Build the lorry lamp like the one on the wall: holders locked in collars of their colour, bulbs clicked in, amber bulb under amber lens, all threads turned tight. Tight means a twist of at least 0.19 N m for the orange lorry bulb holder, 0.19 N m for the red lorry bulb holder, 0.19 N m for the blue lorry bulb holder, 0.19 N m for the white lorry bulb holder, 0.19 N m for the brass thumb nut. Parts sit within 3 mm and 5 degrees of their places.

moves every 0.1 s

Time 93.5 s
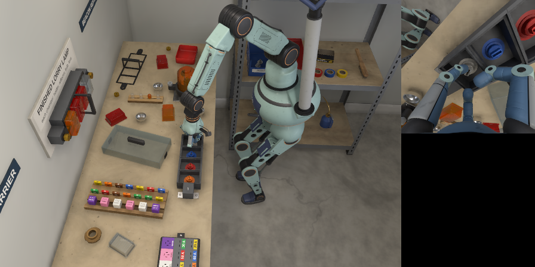C550 R494824511501600501405501469014t500492650i517510608m484509609e533694547

R486504493499510501500
R485505494499509501500
R485505494499508501500t500515494
R484506494499506501500t500519493
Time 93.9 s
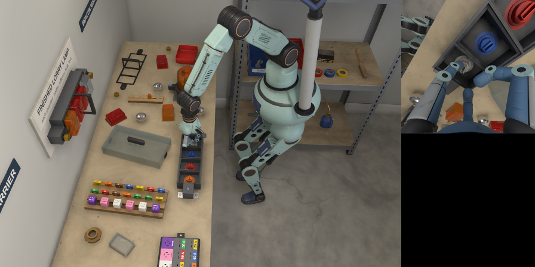C550 R491824510502600501402502483023t500479655i517510608m484509609e532696546

R484505495499505502500t500525491
R484504496t500530488
R486505496499502503500t500534487
Rt500537484
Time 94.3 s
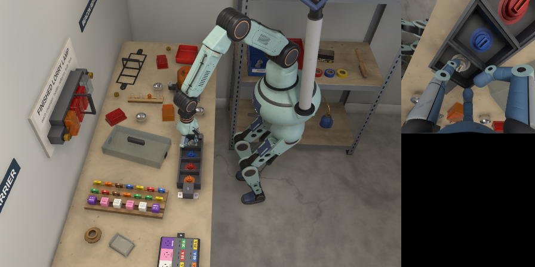C550 R489824510503600501401504487027t500473656i517510608m484509609e531697546

R488505496t500540483
Rt500543480
Rt500545478
Rt500547476
Rt500548474
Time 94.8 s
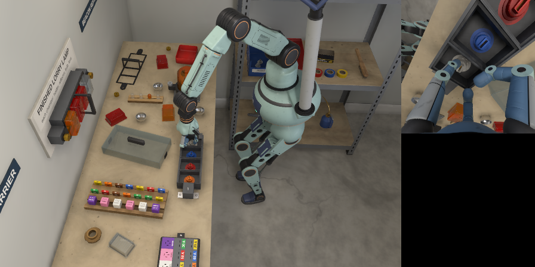C550 R489824510504600502401504488026t500475656i517510608m484509609e531697546

Rt500549472
R487504496t500548473
R495504497t500548472
R504504498
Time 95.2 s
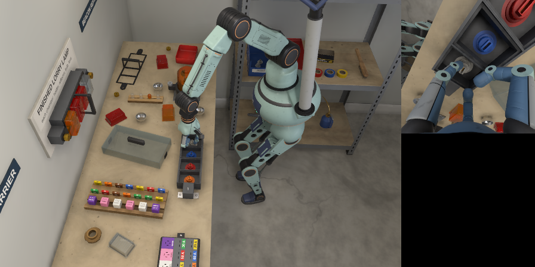C550 R492824510504600502401504488020t500483653i517510608m484509609e531697546

R509503499
R510500499t500538473
R507495499t500533475
R503490499t500530474
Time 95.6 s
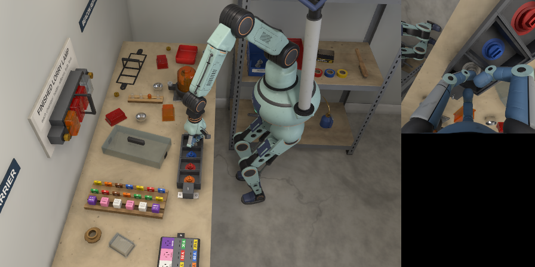C550 R496824510501600501401501488022t500519632i517510608m484509609e535693546

R500488499t500512489
R501486500t500487513
R501484500t500483517
R500484500t500484513
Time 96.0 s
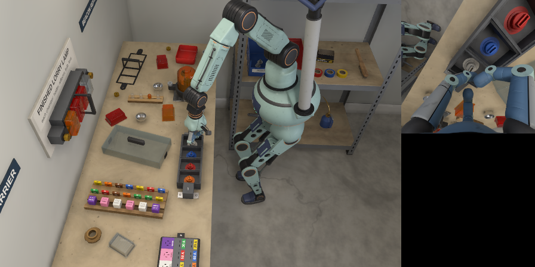C550 R497818510500600500401500488016t500511640i517510608m484509609e538689548

R499490500t500488508
Rt500491505
R500500500
hold
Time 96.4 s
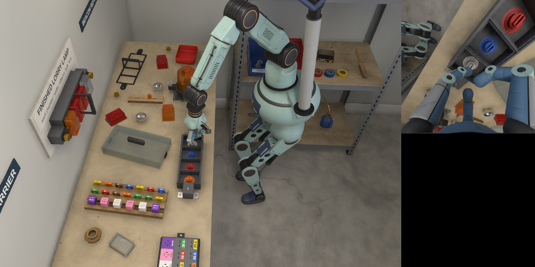C550 R497816510501600500401501488009t500500646i517510608m484509609e539688549

Rt500499501
Rt500488505i503502511m497502511
Rt500461509i517510531m482510531
Rt500440505i540523537m460523537
Rt500437495i548527524m452528524
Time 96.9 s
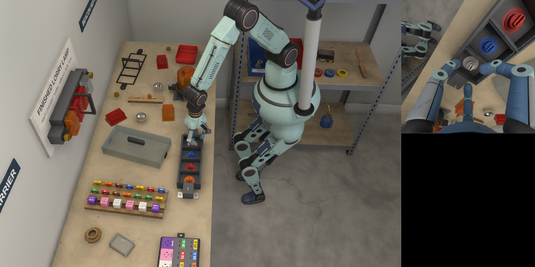C550 R497816510501600500401501488061t500463655i534520639m466519640e539688549

Rt500455491i534519508m466520508
Rt500477493i518511499m481511499
hold
Ri503502499m497502499
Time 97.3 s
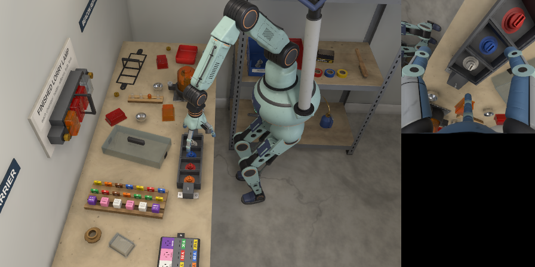C550 R497816510501600500401501488142t500418647i570541647m429541647e539688549

R499499501t500505500i495497500m505497500
R492494505t500513500i490494500m510494500
R482489511500501500500t500512500i490494500m509495500
R470488519500502500500t500509499i491495499m509495499
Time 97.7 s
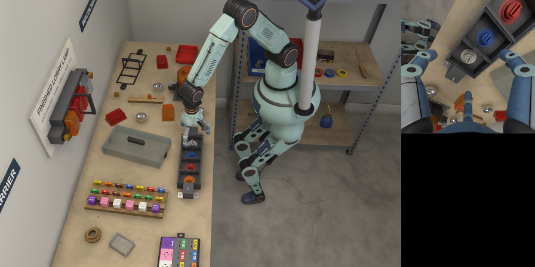C550 R491813513501600500401501489123t500431647i560535647m439535647e538688551

R460490525500503500500t500506499i491494499m509495499
R455493528t500505500i490494500m509495500
R454494528500502500500t500506500i489494500m510494500
R454496529500503501500t500507500i489494500m510494500
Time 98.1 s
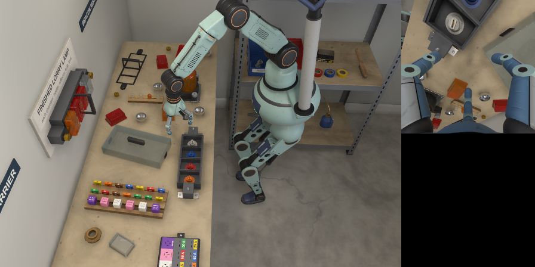C550 R472810525501600500400501492099t500438647i547527646m451528647e531691557

R454497529500503501500t500508500i489494500m510494500
R455499528500503501500t500508500i489494500m510494500
R454500528t500508500i490494500m510494500
R454501529501502501500t500508500i490494500m510494500
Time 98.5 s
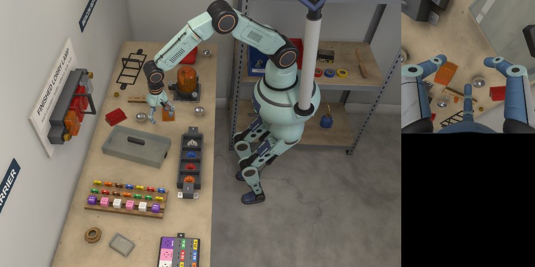C550 R452809538500600500400500496074t500448646i535520647m463521647e522699562

R455503528501503500500t500508500i490494500m511494500
R454505528500503500500t500512500i490494500m511494500
R454508528500503501500t500512500i490494500m511494500
R457513527t500512500i490494500m511494500
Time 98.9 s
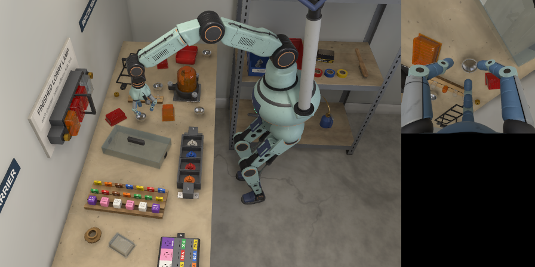C550 R432812550501600500400501500046t500462647i523513647m476514647e511713567

R462517523t500512500i496497500m506496500
R475520515t500512500i495497500m505497500
R488520507t500512500m504498500
R497511501t500501499i496498498m505497498
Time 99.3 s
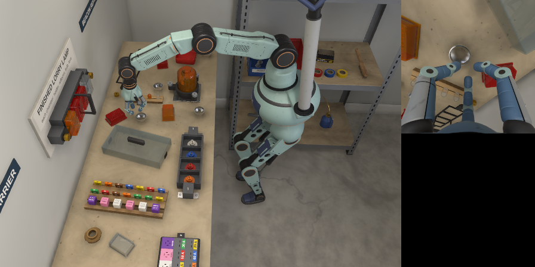C550 R423819555501600500400501500028t500476647i518510647m482511647e504729570

R500504500t500504498i491495496m509495496
Rt500502499i498499499m502499499
Rt500507499i495497498m505497498
Rt500509497i493496496m508496496
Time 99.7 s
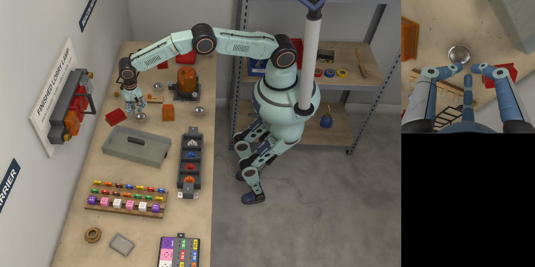C550 R423821555500600500400500500015t500481645i512507644m488507644e504729570

Rt500509497i491495495m510494495
Rt500497502i505503503m495503503
Rt500495504i509506505m490506505
Rt500495503
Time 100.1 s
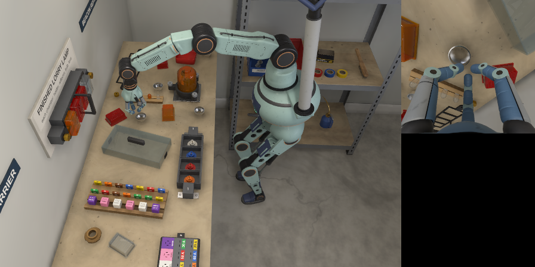C550 R423820555500600500400500500018t500481646i514508645m486508646e504729570

hold
R500501500i502501501
R499507498
R498514497
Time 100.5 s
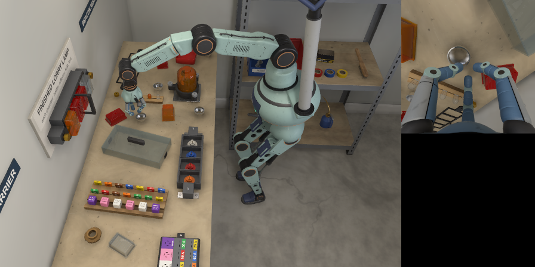C550 R423822555500600500400500500022t500481646i516510647m484510647e504730570

R499518497
R499518498
R500515499
R500512500
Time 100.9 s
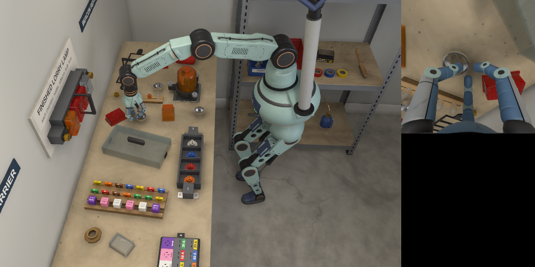C550 R423829554500600500400500500022t500481646i517510647m484510647e502735569

hold
R500502500
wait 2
Rt500505500i496497500m504497500
hold
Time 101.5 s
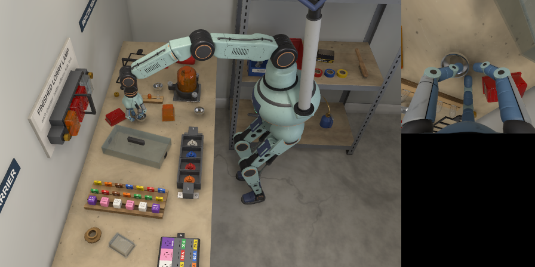C550 R422830554500600500400500500022t500481646i516510647m484510647e502736569

Rt500505500i495497500m504497500
Rt500505500i495497500m505498500
Rt500505500i495497500m505498500
Rt500505500i495497500m505497500
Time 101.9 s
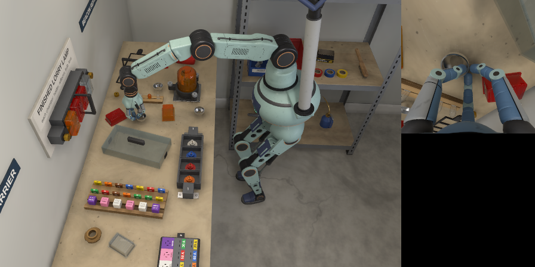C550 R422830554500600500400500500009t500488647i511506647m489506647e502736569

Rt500505500i495497500m505497500
Rt500500499i499500500m505497500
Rt500504497i494497496m505497496
Rt500508496i489493493m509494493
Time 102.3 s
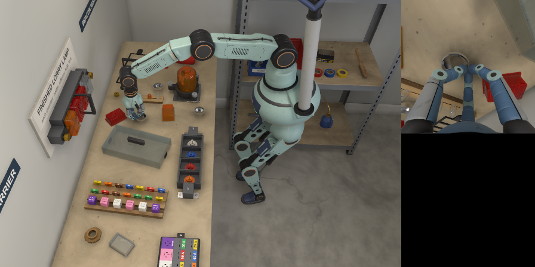C550 R422830554500600500400500500002t500490646i508505647m493504647e502736569

R500499500t500512494i486492490m512492490
R500491500t500509495i489493493m510493493
R501481498t500507496i492494495m507495495
R506469491
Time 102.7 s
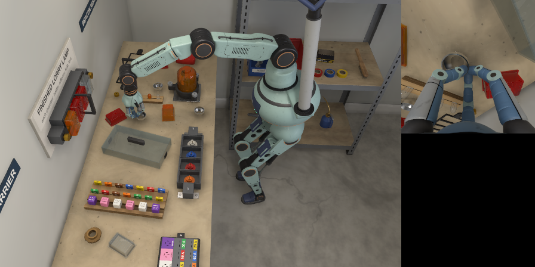C550 R423827554500600500400500500000t500491646i506504646m494504646e503733569

R511462483
R518464474500501500500
R524470466
R527477460
